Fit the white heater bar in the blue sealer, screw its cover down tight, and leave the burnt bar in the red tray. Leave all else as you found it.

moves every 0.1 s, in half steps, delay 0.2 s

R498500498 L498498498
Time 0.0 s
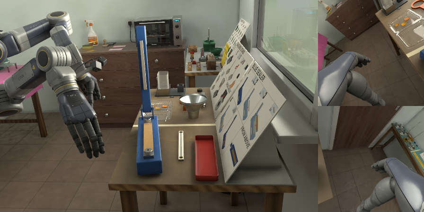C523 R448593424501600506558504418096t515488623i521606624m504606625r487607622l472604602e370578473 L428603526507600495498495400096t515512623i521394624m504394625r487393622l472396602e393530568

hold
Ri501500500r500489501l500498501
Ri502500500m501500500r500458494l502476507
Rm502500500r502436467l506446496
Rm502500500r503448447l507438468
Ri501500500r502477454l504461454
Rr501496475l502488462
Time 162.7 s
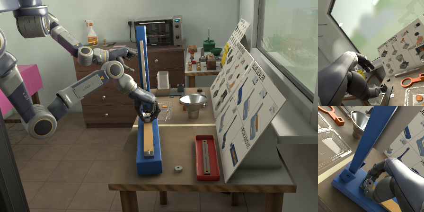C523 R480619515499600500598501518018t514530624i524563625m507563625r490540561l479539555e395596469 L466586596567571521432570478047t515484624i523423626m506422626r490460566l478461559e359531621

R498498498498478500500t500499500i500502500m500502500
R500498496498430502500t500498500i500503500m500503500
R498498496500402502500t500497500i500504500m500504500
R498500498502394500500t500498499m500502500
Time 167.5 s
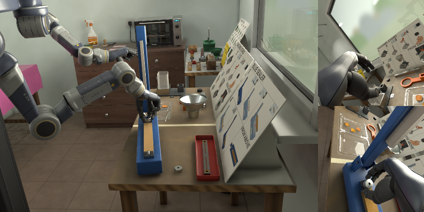C523 R480619515500600499564501577022t514527624i524563626m506564625r490540565l479539558e401596465 L466586596567571521432570478047t515484624i523423626m506422626r490460566l478461559e359531621

R496498496500594500500t501510498m500496499l501500497
R498498498500602500500t501506499i499494499m500497500
R500498498500604500500t502506499i498493498m500496499r500500497l501501497
R500498498500606500500t502508498
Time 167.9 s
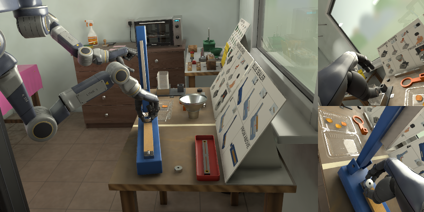C523 R480619515500600500587501550019t514530624i525563626m506564625r490541564l479539558e396597465 L466585595567571521432570478047t515484624i523423626m506422626r490460566l478461559e359531621

R498498498500592498500t501506499i499495499m500497499l500500499
Rt500502500i500499500m499500500r500500501l500499501
R498498498498490500500t500499500i501502500m500502500r500500502
R498498498500438502500t500498500i500503500m500503500
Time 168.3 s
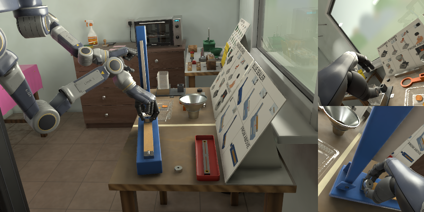C523 R480619515500600501597500476019t514529624i524562626m506563625r490541561l479540555e396594474 L466586596567571521432570478047t515484624i523423626m506422626r490460566l478461559e359531621

R498498498500404500500t500497500i500504500m501504500l500500501e488520457
R498498496500396500500m500503500
R500498498502396500500t501506500i499493499m500496500r500500503l500500503
R500498500504396500500t501506500m500496500l500500503
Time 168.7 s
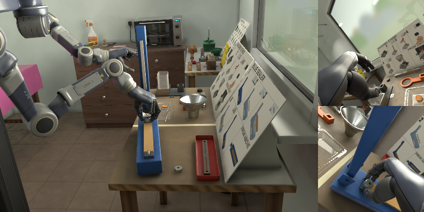C523 R480619515499600499599501514024t514527624i525565626m506566625r491540563l479539556e395596468 L466585595567571521432570479047t515484624i523423626m506422626r490460566l478461559e359531621

R498498498502404500500t501506500m500496500
R500498498502448498500t501502499i499498499m500500499
R500498498502500500500t500507498i499496499m500498499l500501500
R498498496502550500500t500513496i499494498m500496498r499500497l501500498
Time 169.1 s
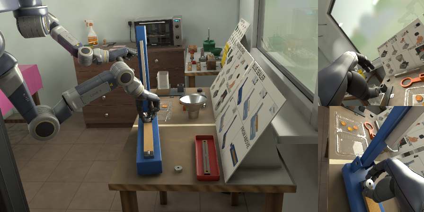C523 R480619515499600499568501573020t515529625i525563626m506564625r491540565l479539559e401596465 L466586595567571521432570478047t515484624i523423626m506422626r490460566l478461559e359531621

R498498498500586500500t500515496i499493498m500495499
R498498498500600500500t501513496m500495498l501500497
R500498498500602498500i498492498r500500497
R500498498500604498500t503512497m499494498l501500497e494484549
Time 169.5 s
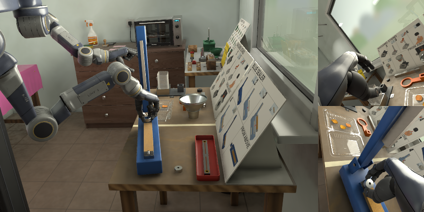C523 R480619515499600499583501556018t514530624i525562626m506564625r490540564l479539558e397597465 L466586595567571521432570478047t515484624i523423626m506422626r490460566l478461559e359531621

R500498498500604498500t502510497i498493498m499495498l500500498
R500498498500566498500t501505499i499498499m500498499r500500501l501500500
R500496496500512500500t499500500i500501500m501501500l500500501
R500498496500456502500t500499500i501503500m501503500
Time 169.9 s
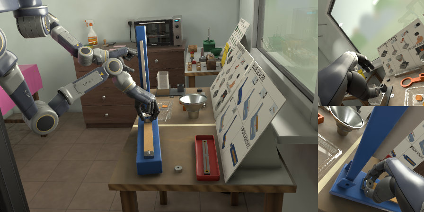C523 R480619516500600500598500481018t514530624i524562626m506564625r490540561l479539555e395594474 L466586596567571521432570478047t515484624i523423626m506422626r490460566l478461559e359531621

R498498496500414500500t500498500i501503500m500504500l500500501
R498498496500398500500t500498500i500504500
R498498498502396500500t501501500i499497500m500500501r500500504l500500504
R500498500502396500500i499493500m500496501
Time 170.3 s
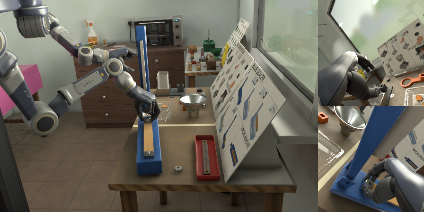C523 R480619516499600500600501496022t514528624i525564626m507566625r490540562l479539556e395596470 L466586596567571521432570478047t515484624i523423626m506422626r490460566l478461559e359531621

R500500498502396500500t501501500
R498498498502422500500i499499499m500495500
R498496496502464498500i499500499m500494500
Rm500497500
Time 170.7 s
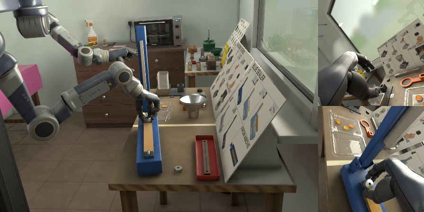C523 R480619515499600499573501568022t514527624i524563626m506565626r490540566l479539560e400596465 L466586595567571521432570479047t515484624i523423626m506422626r490460566l478461559e359531621

R498498498502500500500t500506499i499493499m500498499r500500499l500500499
Rt501510498i499490498m500496497r500500497l500500497
R498498498500506500500t501514496i499489497m499494496l501500497
R498498496500512500500t501509498i499493498m500496498r500500497
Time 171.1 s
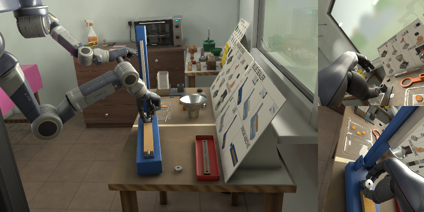C523 R480619516501600500554500584021t515527624i524563626m506563626r490540566l479539560e402595464 L466586595567571521432570478047t515484624i523423626m506422626r490460566l478461559e359531621

R498500496500538500500r500500497l501501497
R498500496500576500500t501509498e465508507
R498500496500598500500t502510498i498492498r500500497
R498500496500602500500t502511497m499495498r500500497l500500498
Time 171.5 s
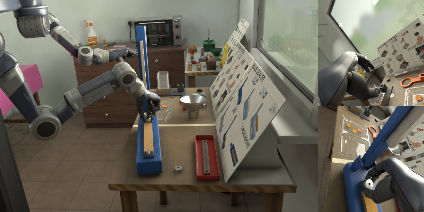C523 R480619516500600500566500575018t514528624i524561626m506562625r490540562l479539556e400596464 L467586596567571521432570478047t515484624i523423626m506422626r490460566l478461559e359531621

R498500498500604500500t503512496i498491497m499494497l500500498
R498500498498606500500t503512497r500501497l500500498
R498498498498584500500t502507499i499495499m500497499r500500499
R498498498500534498500t500501500i500500501m501500500r500500501l500500501
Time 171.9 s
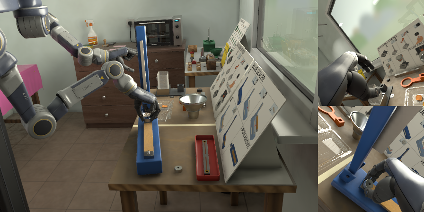C523 R480619515500600501600500508018t514529624i524561626m506563625r490540559l479540553e395596469 L466586595567571521432570478047t515484624i523423626m506422626r490460566l478461559e359531621

R498498498500478500500t500499500i500502500m501502500
R496500498500428502500t500498500i500503500m500503501
R498500498500402500500t500497500i500504499m500504500
R498498498500396500500t500496500i500503500m500504500
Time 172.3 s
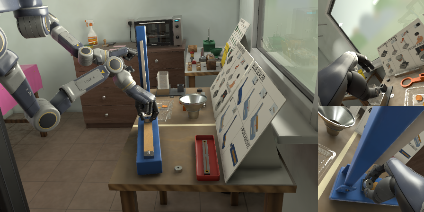C523 R480619515500600500598500480021t514527624i524563627m507564625r490540559l478540553e396594474 L466586596567571521432570478047t515484624i523423626m506422626r490460566l478461559e359531621

R498498498500396500500t501506500i499496499m500499500r500500507l501499506
R500498498502396500500t501506500i499497499m499500500
R500498498504412500500m499500500l500499505e536488503
Rt500501499i500497499m500499499
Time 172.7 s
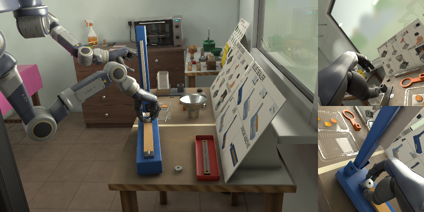C523 R480619515500600499584501554027t514525624i524566626m507567625r490540560l479540555e397597465 L466585595567571521432570479047t515484624i523423626m506422626r490460566l478461559e359531621

R500496498502510500500t500506498i500495499m500496499r500500499l500500499
R498498498500560500500t500512496i499493498m500494498r500500497l501500497
R498498498500590500500t500514496i499492498m500494498
R498498498500600500500r500500497l501500497
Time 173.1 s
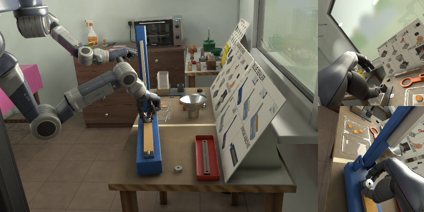C523 R480619515500600500562500579021t515528624i524563626m506565625r490540566l479539560e400596465 L467586595567571521432570479047t515484624i523423626m506422626r490460566l478461559e359531621

R500498498500604500500t502512497r500500497l501500497
R500498498500606498500
R500498498500600498500t502509498i499495499m500497499
R500496498500556498500t501503500i500498500m500499500r500500501l500500501
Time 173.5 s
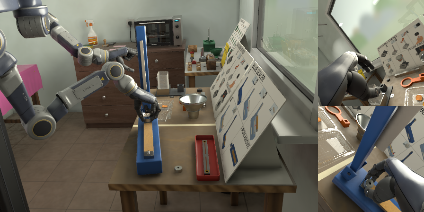C523 R480619515499600500599501516018t513530624i524562625m506564624r491540562l479539556e395596468 L466586596567571521432570478047t515484624i523423626m506422626r490460566l478461559e359531621

R500496498498500500500t500499500i500501500m500501500
R500498496500446502500t500499500i500503500m500502500
R498500496500410502500t500498500i500504500m500503500r500500501
R498498496500396500500t500499499i500503500m500503500
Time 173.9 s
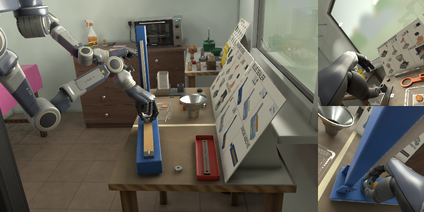C523 R480619516500600500597500476020t513529624i525563626m506564625r491540562l479539556e396593474 L466586596567571521432570478047t515484624i523423626m506422626r490460566l478461559e359531621

R498498498502394500500t502504500i499495500m500498501r499500504l500500504e508508473
R500498498502396500500t502506501i499493500
R500498498502400500500t501504501m500496501
R500498498504438500500t500499500i499499499m500495500
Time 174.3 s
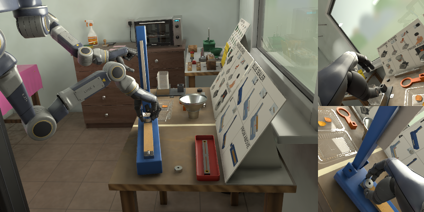C523 R480619515499600499588501548024t514527624i525565626m506567625r491540563l479539557e396597466 L466585595567571521432570479047t515484624i523423626m506422626r490460566l478461559e359531621

R500498498504488498500t500505499i499495499m500499500
R498500496500540500500t500511497i499494498m500498498r500500499l500500499
R496500496500582500500t500517496i499492498m500497498r500500497l500500497
R498498498500600500500t501518495i499490497m500494497l501500497
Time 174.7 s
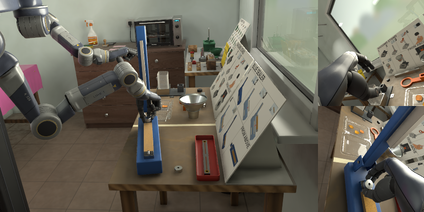C523 R480619516500600500559500581021t515527625i524563626m506563626r490540566l479539560e401596465 L467586596567571521432570478047t515484624i523423626m506422626r490460566l478461559e359531621

R500498498500602500500t503516496r500500497
R500498498500604500500i498490497r500500497l501501497
R500498498500606498500t504515496l500500498e504474562
R500498498500576498500t502507498i499496499m500497499r500500499l500500499
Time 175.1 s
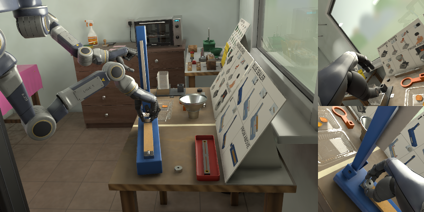C523 R480619515499600500597501524018t513530625i525562626m506564625r490540563l479539557e395596467 L466586596567571521432570478047t515484624i523423626m506422626r490460566l478461559e359531621

R498498498500524498500t499500500i500501500m500501500r500500502l500500502
R500498496500468500500t500499500i500502500m500502500r500500502l500500502
R500498496500420502500t500498500i500503500m500503500
R498500496500398502500t500497500i500504500m500504500
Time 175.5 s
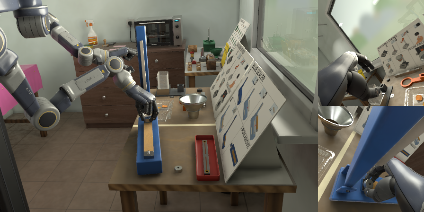C523 R480619516500600500596500472018t513529625i525562626m506564625r490540561l479539555e395593475 L466586596567571521432570478047t515484624i523423626m506422626r490460566l478461559e359531621

R498500498500396500500t500496499i500506499m500505500r500500501l501500501
R498498498502396500500t501504499i499492499m500495500r500501503l500500503
R498498498502396500500t502504499i499492499m500495500
R500498498502416498500t501502500i499494500
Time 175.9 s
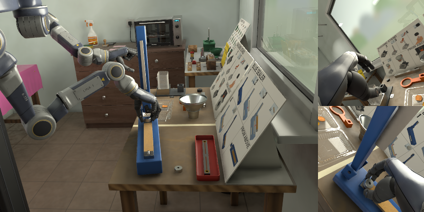C523 R480619515499600499592501540027t513526625i525567626m506568625r490540563l479539557e395597466 L466585595567571521432570479047t515484624i523423626m506422626r490460566l478461559e359531621

R500498498502456498500t501502500m500499500
R498498496502488500500t500507498i499496498m500498499r500500499l501500499
Rt500513497i499494498m500496498r500500497l501500497
Ri499493498
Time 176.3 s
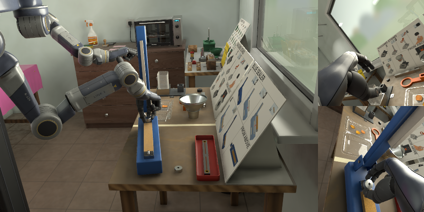C523 R480619516501600499554500584021t515527625i524562626m506564625r490541566l478539560e402595465 L467586596567571521432570478047t515484624i523423626m506422626r490460566l478461559e359531621

R500498498500504500500t500508498i499494498r500500497l501500497
R500498498500510500500r500500497l501501497
R498498498500532500500t499508498
R498498498500568500500r500500497l500500498
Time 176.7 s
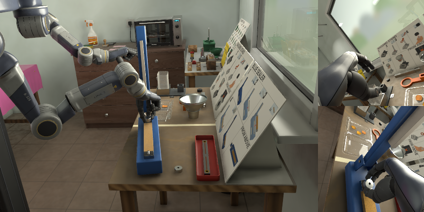C523 R480619515500600500555500584019t515529624i525562626m507563625r490540563l479539557e402595465 L466586595567571521432570478047t515484624i523423626m506422626r490460566l478461559e359531621

R500498496500594500500t501508498i499495499r500500497l500500498e463506511
R500498496500602500500
R500498498500604500500t502511497i498493498r500501497l500501498
R500498496500606498500t502512497m499495498
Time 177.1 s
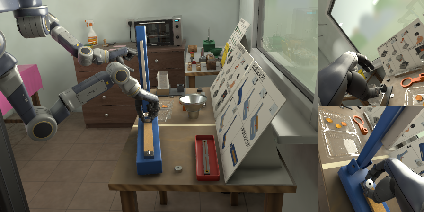C523 R480619515499600500587501550019t513529624i525562625m507563625r490540559l479540554e396597466 L466586595567571521432570478047t515484624i523423626m506422626r490460566l478461559e359531621

R500498496500592498500t501508498i499495499m500497499r500500499
Rt500502500i500499500m500499500r500499501l500500501
R500496496498490500500t500499500i500501500m500501500
R498498496500438500500t500498500i500503500m500503500l500499501
